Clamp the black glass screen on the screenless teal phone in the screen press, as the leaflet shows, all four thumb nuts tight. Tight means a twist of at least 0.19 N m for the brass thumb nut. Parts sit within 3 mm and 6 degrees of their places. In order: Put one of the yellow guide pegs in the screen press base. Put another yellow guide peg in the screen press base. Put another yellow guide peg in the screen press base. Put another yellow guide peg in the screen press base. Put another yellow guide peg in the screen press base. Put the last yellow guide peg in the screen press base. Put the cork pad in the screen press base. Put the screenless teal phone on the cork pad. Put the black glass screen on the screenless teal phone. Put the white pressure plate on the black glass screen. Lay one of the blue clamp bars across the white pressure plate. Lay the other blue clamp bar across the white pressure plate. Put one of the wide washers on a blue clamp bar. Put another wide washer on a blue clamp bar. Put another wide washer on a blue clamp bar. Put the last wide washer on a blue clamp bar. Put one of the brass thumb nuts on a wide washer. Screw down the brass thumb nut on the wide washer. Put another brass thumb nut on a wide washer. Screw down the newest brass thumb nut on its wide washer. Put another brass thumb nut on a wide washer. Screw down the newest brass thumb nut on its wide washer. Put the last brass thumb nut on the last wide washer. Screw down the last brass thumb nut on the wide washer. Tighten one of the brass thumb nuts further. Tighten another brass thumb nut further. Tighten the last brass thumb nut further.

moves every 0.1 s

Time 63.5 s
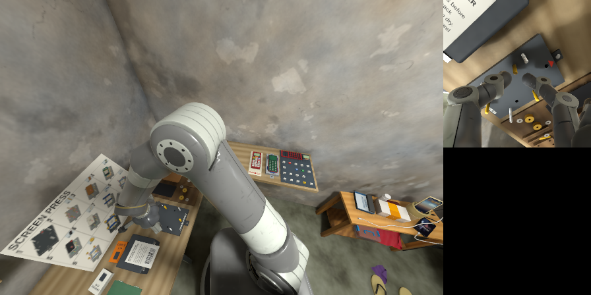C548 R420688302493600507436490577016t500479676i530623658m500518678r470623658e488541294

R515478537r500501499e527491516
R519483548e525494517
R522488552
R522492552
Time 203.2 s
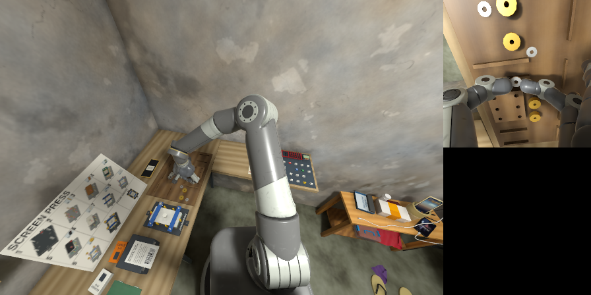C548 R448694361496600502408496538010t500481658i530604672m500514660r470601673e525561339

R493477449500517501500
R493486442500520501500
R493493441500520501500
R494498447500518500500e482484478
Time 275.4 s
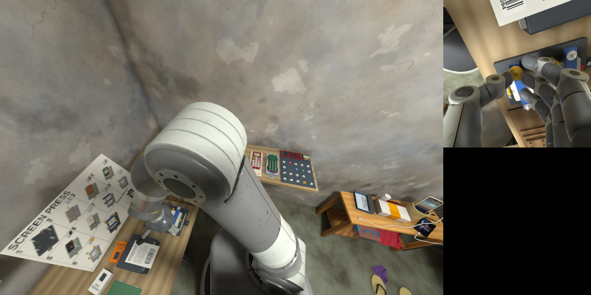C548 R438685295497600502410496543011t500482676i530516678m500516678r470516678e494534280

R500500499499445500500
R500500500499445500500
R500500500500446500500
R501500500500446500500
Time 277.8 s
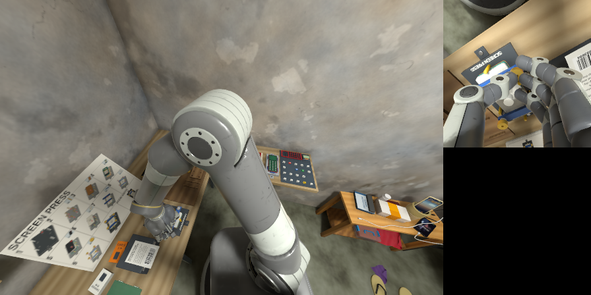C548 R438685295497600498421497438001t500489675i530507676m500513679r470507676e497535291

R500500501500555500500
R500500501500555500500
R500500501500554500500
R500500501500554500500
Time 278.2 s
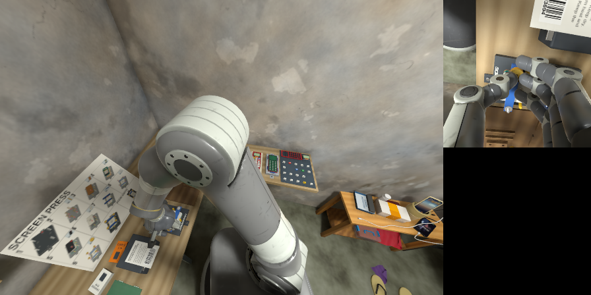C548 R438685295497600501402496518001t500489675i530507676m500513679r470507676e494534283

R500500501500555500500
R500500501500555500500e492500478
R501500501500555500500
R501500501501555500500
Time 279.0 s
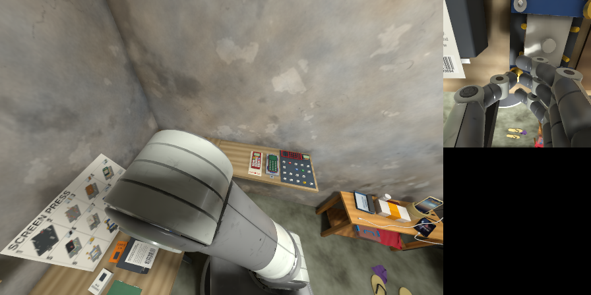C548 R438685295500600503532497595001t500488675i530507676m500513678r470507676e488535266

R502500500500554500500
R501500500500546499500t500504498i500501501m500496499r500501501
R501500500500534499500t500499499i500505501m500500499r500505501
R501499500500511500500t500495501i500508502m500503500r500508502
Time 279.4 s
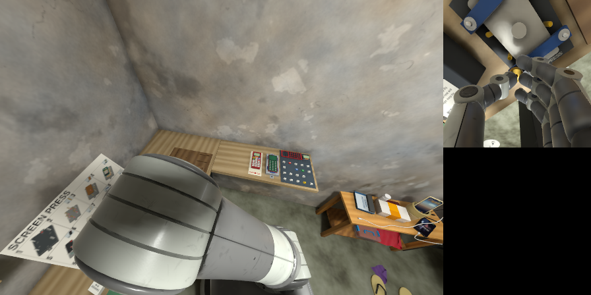C548 R438685295503600501585497552002t500488675i530508677m500513678r470508677e485537261

R501498500501487500500t500494500i500508501r500508501
R501499501501467500500m500503500
R500500500500452500500t500497500
R500500500500446499500
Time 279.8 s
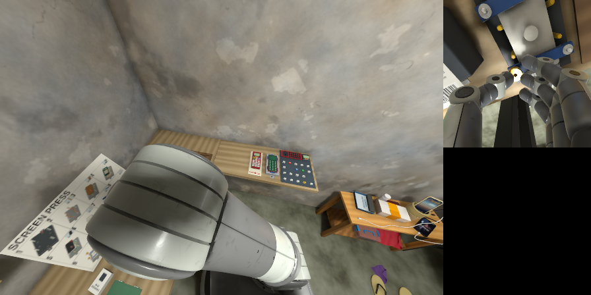C548 R439685295501600503555497584010t500482675i530515678m500515678r470515678e488535264

R500500500500445500500
R500499500500446500500
R499499500500446500500
R500500500500445500500
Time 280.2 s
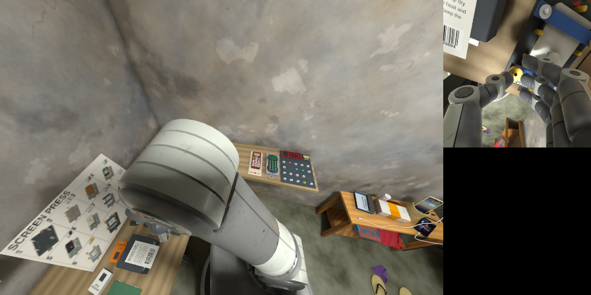C548 R438685295499600504483496598010t500482675i530516678m500516678r470516678e491534272

R500500500500445500500
R500500500500446500500
R500500500500446500500
R500500499500446500500
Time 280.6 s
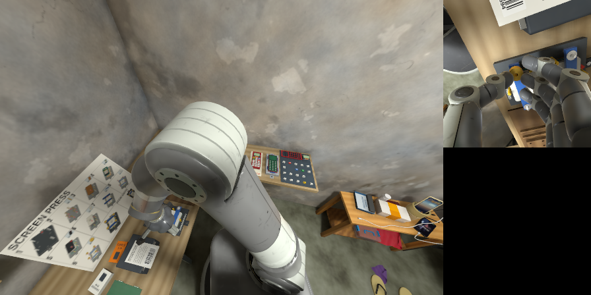C548 R438685295496600502410496543010t500482675i530516678m500516678r470516678e494534280

R500500499500445499500e505501517
R500500500500445499500
R500500500499446500500
R501500500499446500500
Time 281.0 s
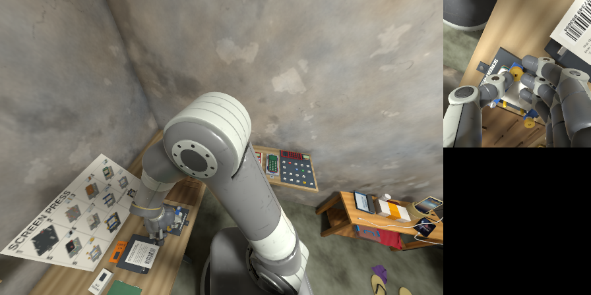C548 R438685295497600499408496460010t500482675i530516678m500516678r470516678e497535288

R501500500500445500500
R500500499500445500500
R500500500500446500500
R500500501500446500500e503505515
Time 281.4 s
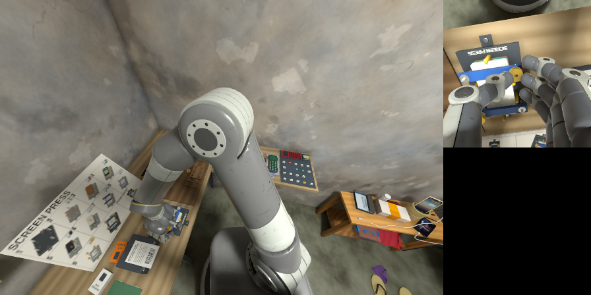C548 R438685295498600497460496408010t500482675i530516678m500516678r470516678e499537297

R501500500500445500500t500501500i500499500m500498500r500499500
R501500499500445500500t500504500i500496500m500495500r500496500
R501501500500446500500
R500501501500454500500t500504500i500496500m500495500r500495500
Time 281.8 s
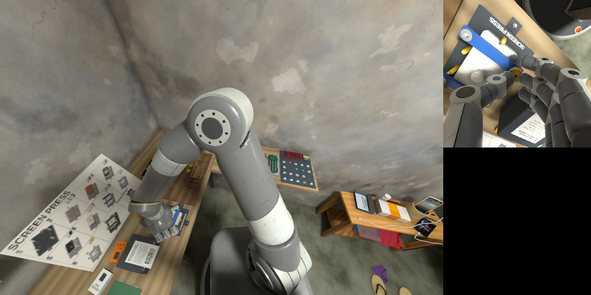C548 R439685295501600497552497414004t500485676i530513678m500512678r470513678e500540305

R500501500500466500500t500504500i500495500m500495500r500495500
R500501500501480500500t500504500m500499499r500495500
R500500500500493500500t500499500i500499500m500498499r500499500
R500500500500499500500t500502498m500496498
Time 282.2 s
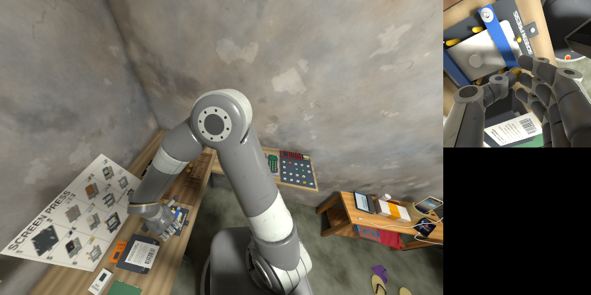C548 R439685295503600498578497437003t500486676i530509678m500513679r470508678e501541308

Rt500505497i500499499m500494498r500499499
Rt500507497i500498499m500493498
R500500500500509500500r500498499
R500500500500521500500
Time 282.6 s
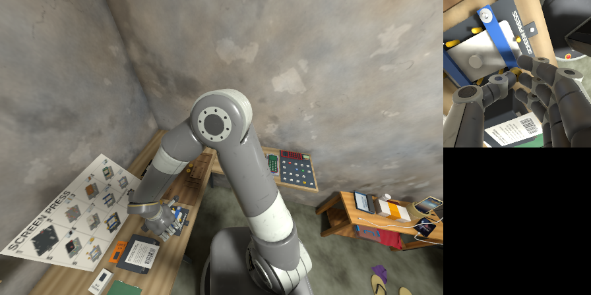C548 R439685295502600498574497433003t500487675i530508677m500513679r470508677e500541307

R500500500500535500500
R500500500500548500500
R500500500500554500500
R500500500500554500500
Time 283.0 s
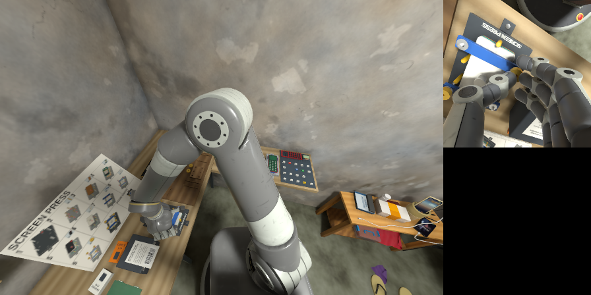C548 R438685295501600496515496401002t500487675i530508677m500513679r470507677e499539302

R500500500500554500500
R500501500500555500500e494493478
R500501500500555500500
R499501500501554500500
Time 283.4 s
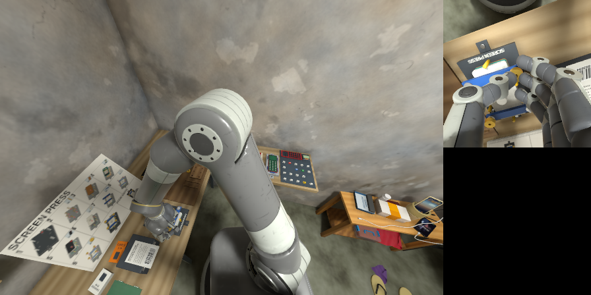C548 R438685295498600497445496417002t500487675i530508677m500513679r470507677e497536293

R500500501501554500500
R500501501500554500500
R500501501500554500500
R500501501500555500500
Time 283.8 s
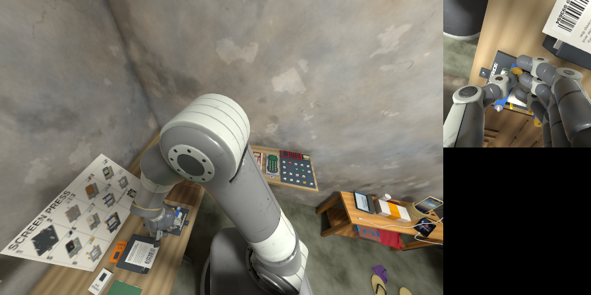C548 R438685295496600499401496486002t500487675i530508677m500513679r470507677e495534285

R500501501500555500500
R501501501500554500500
R501501501500554500500
R501501501500555500500
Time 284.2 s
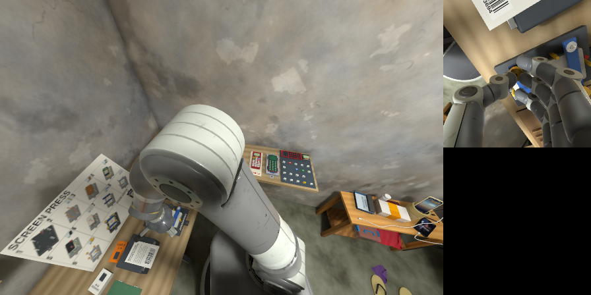C548 R438685295497600502432496573002t500488675i530508677m500513679r470507677e492534276

R500500500500557500500
R500500500500557499500
R500501500500557500500
R500501500501557500500
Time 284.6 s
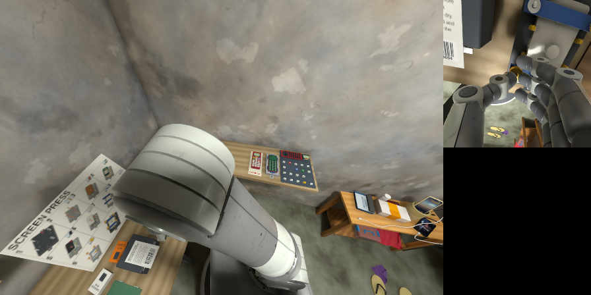C548 R439685295500600503513497599001t500487675i530508677m500512679r470507677e489535269

R500500500500557500500
R500500500500557500500e490505480
R500501501500555500500
R500501501501545500500t500503499i500502500m500497498r500502500
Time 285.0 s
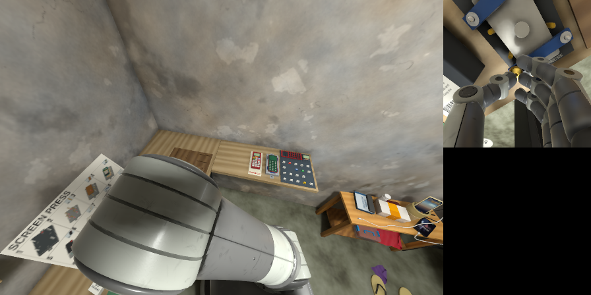C548 R439686295503600501585497553001t500487675i530508677m500512679r470507677e485537260

R500500501501530500500t500498500i500506501m500501499r500506501
R500499501500504500500t500495501i500508501m500504499r500508501
R501499501500480500500t500494501m500504499r500507501
R501499501500460500500
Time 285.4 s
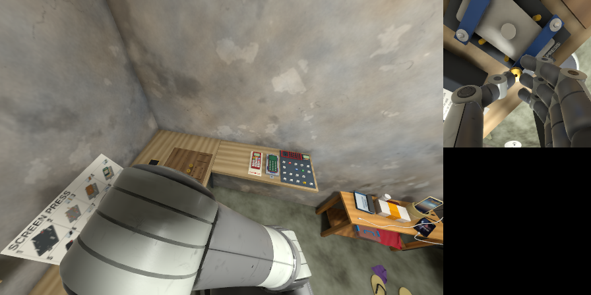C548 R439685295503600502590497544007t500484676i530514678m500514678r470514678e485537259

R500500500500447500500
R500500500500443500500t500499500
R500500500500443500500
R500500500500443500500
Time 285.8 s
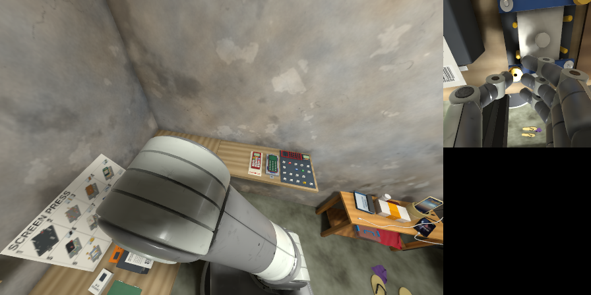C548 R438685295501600503537497593011t500482676i530516678m500516678r470516678e488535267

R500499500500443500500
R499499500500443500500
R500500500500443500500
R500500500500444500500
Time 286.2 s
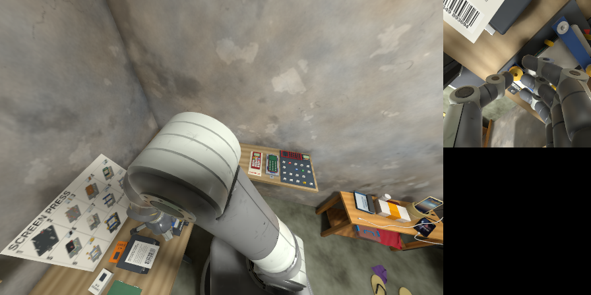C548 R438685295498600503451496587011t500482676i530516678m500516678r470516678e492534275

R500500500500446500500
R500500499500446500500
R500500499500446500500
R501500500500446500500
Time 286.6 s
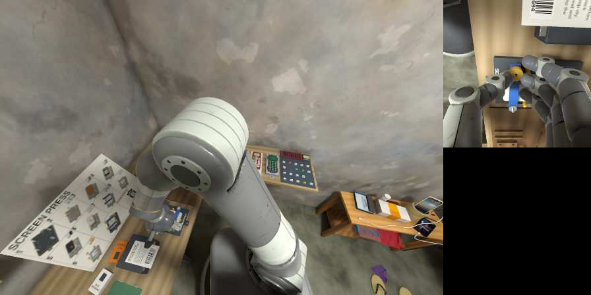C548 R438685295496600501401496509011t500482676i530516678m500516678r470516678e495534283

R501500500500446499500e505503517
R500500500500446499500
R500500499500446500500
R501500500499446500500
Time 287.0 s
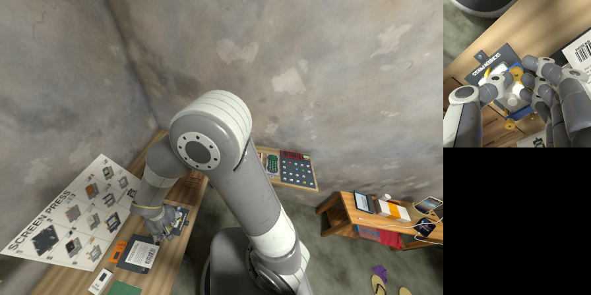C548 R438685295497600498427497432011t500482676i530516678m500516678r470516678e497535291

R501500500500446500500
R500500500500446500500t500505500i500495500m500496500r500495500
R500501500500446500500
R500501500500451500500t500505500i500495500m500496500r500495500e501506514
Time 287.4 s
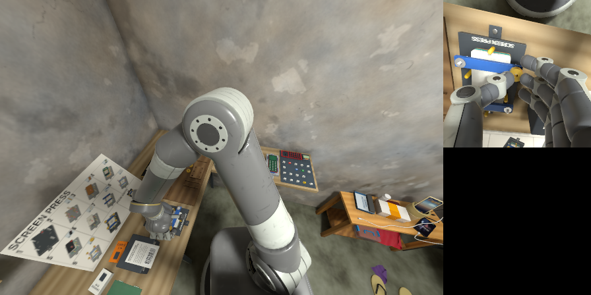C548 R438685295500600497503497400006t500485676i530513678m500514678r470513678e499538301

R500501500500461500500t500505500i500495500m500496500r500495500
R500501499500480500500t500505500i500495500m500496500r500495500
R501501500500506500500m500496501
R501501500500529500500t500501499i500499499m500501500r500499499
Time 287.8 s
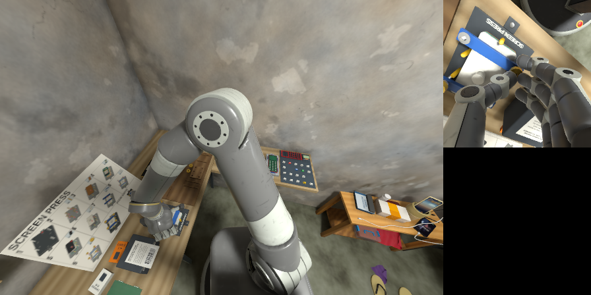C548 R438685294500600497532497405000t500488677i530507678m500511678r470508678e499539302

R500501500500545500500t500504498i500499499m500499499r500499499
R500502500500553500500t500507497i500498499m500498499r500498499
R500501500500555500500t500509496m500497499r500497499
R500501499500555500500i500498499
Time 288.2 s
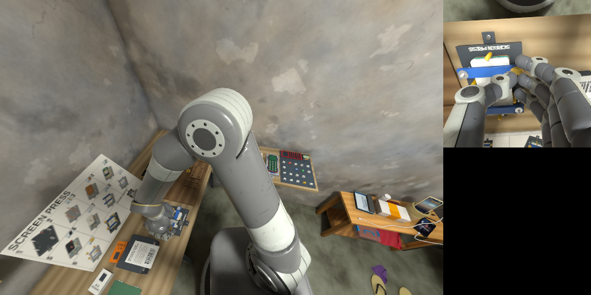C548 R438685295498600497458497409000t500489676i530506677m500510677r470506677e498537296

R500501499499555500500
R500501500499555500500
R499501500500555500500
R499501500500555500500
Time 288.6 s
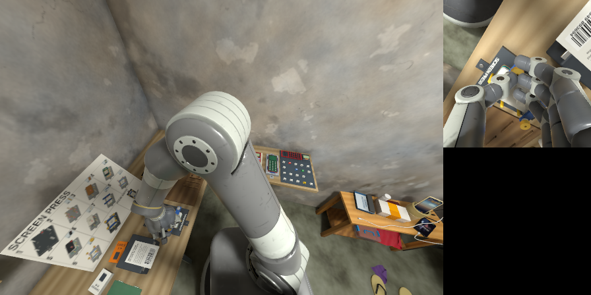C548 R438686295496600499404496471000t500489676i530505676m500510677r470504677e496535288

R499501500500555500500
R499501500500555500500
R499501501500555500500
R499501501500555500500
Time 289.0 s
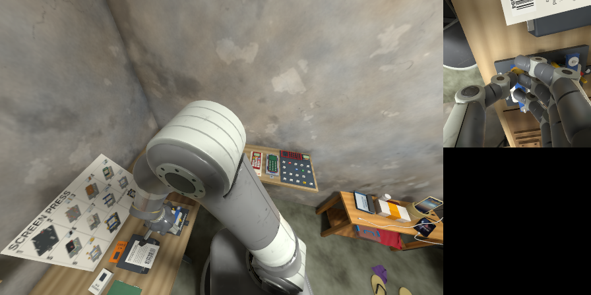C548 R438686295497600501415497553000t500489676i530505676m500510677r470504677e493534279

R499501501500556500500e491501477
R499500501501557500500
R500500502501558500500
R500501502500558500500t500507497
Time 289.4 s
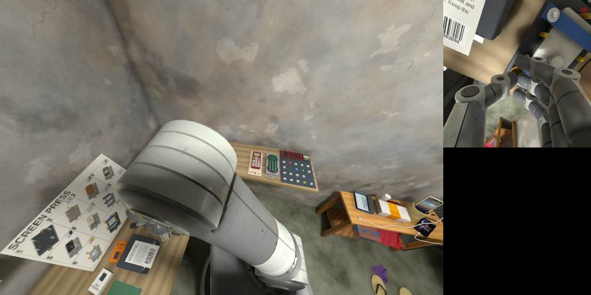C548 R438685295499600503475497597000t500489676i530505676m500510677r470504677e490535270

R500501502500558500500
R500501502501558500500
R500501502501558500500
R501501502501557500500
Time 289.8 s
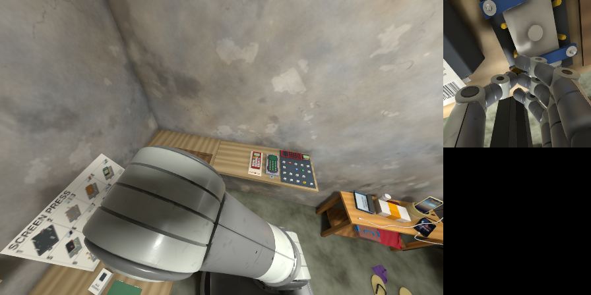C548 R438685295502600502560497580000t500489676i530505676m500509677r470504677e486536262

R501501502501548500500t500505497i500502500m500500499r500502500
R502501502500535500500t500499499i500507501m500503500r500507501
R502500502500520500500t500494500i500510502m500506501r500511502
R501500502t500494500i500510501m500506501r500510501
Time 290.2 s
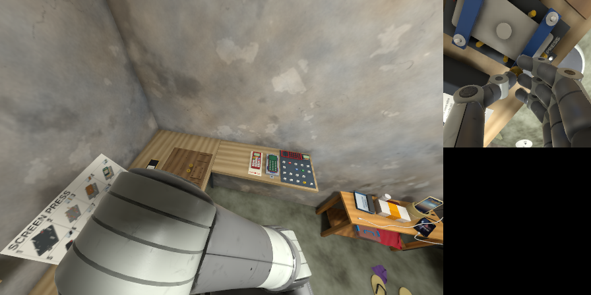C548 R439686295503600501596497527001t500487676i530510677m500511677r470510678e484538258

Rt500494500m500506501
Rt500497500i500503500m500505501
Rt500497500i500503500r500503500
R501494501m500502500
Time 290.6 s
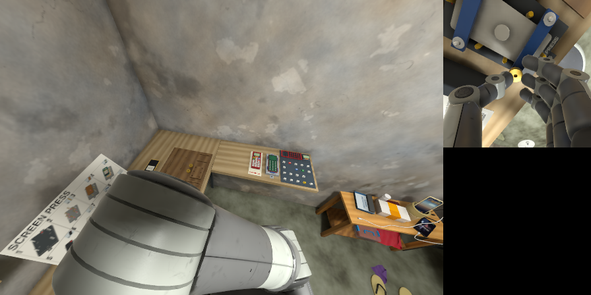C548 R439686295503600501596497526012t500482676i530516678m500517678r470516678e484538257

R501486503500499500500t500498500
R502485514500493500500
R503488529500485499500
R504491544500477499500
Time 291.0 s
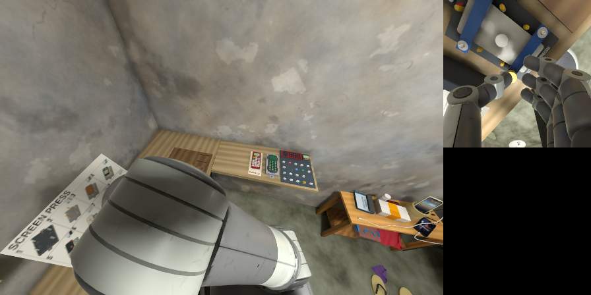C548 R439680302503600502593497537015t500480676i530518678m500518678r470518678e487536261

R505493553500472500500
R506495557500470500500
R506497558501469500500
R506499558501469500500
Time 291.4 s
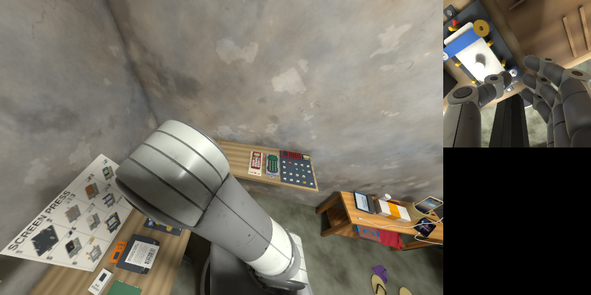C548 R441678327502600503567496575015t500480676i530518678m500518678r470518678e487537275

R507500557501470500500
R506501557501470500500
R506502557501469500500
R506503558501469500500
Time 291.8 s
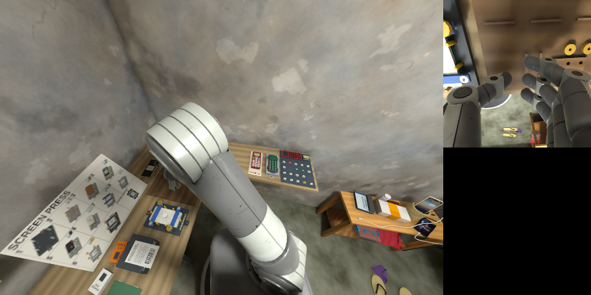C548 R443678349501600504531495595015t500480676i530518678m500518678r470518678e487541292

R507504558501470500500
R507506557501470501500e504519538
R506509556501470501500e505521539
R505511550501473501500
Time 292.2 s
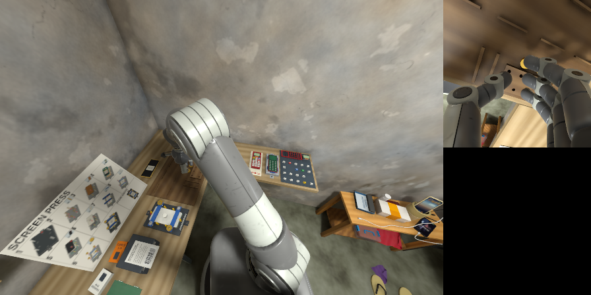C548 R446681378499600505478495597015t500480676i530518678m500518678r470518678e489550310

R505513542501478501500
R503514528501485500500
R501513515501491500500
R500509505
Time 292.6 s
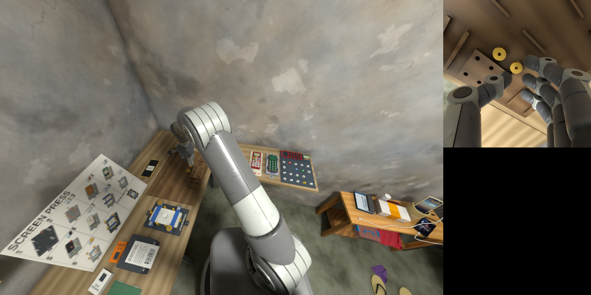C548 R447687392498600505454495589015t500480676i530518678m500518678r470518678e490558321

R500503501
hold
hold
R501508499
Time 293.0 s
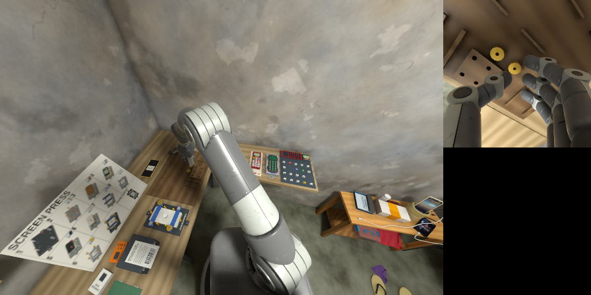C548 R447688392497600505454494589015t500480676i530518678m500518678r470518678e490559322

R502515499
R501516499
R500513500t500504500i500497500m500496500r500496500
R500508500500499500500t500505500i500496500m500495500r500495500
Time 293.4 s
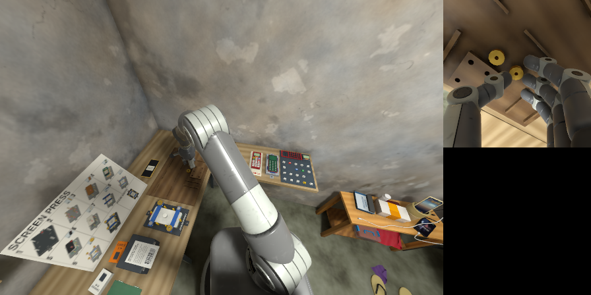C548 R448694392497600505454494589014t500480676i530518678m500518678r470518678e489562324

hold
R500500500t500505500i500496500m500495500r500495500
Rt500505500i500496500m500495500r500495500
R500501500t500505500i500496500m500495500r500495500
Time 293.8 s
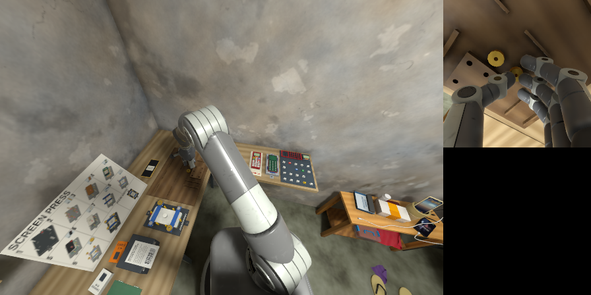C548 R447695392497600505453494588003t500486676i530513678m500512678r470511678e489562324

Rt500505500i500496500m500495500r500495500
Rt500500499i500496500
Rt500501500i500499501m500499500r500499500
R501501500t500504498i500500499m500499499r500500499
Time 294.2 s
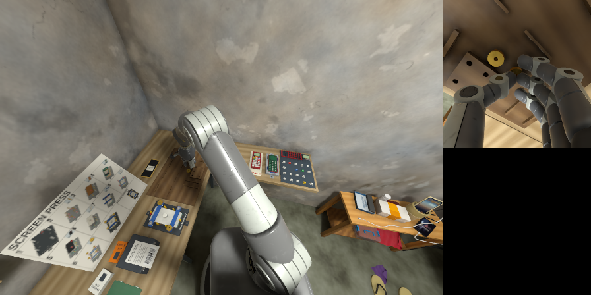C548 R447695392497600505453494588000t500487676i530509678m500509678r470507678e489562324

R501496500t500506498i500500499m500498499r500499499
R500490499500499500500
R500481494500491500500t500505498
R499475486500481500500
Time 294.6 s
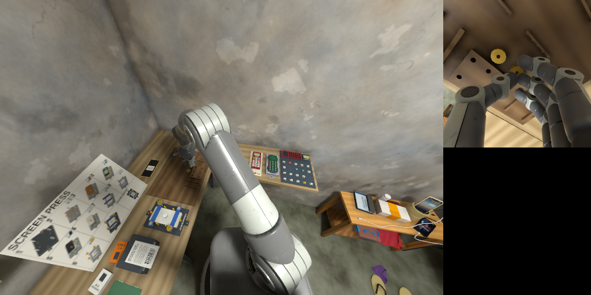C548 R448691391497600505448494585000t500490675i530509677m500509678r470506677e491559322

R499475477500469500500
R499479470499460500500
R498484467499455500500
R498487466500454500500
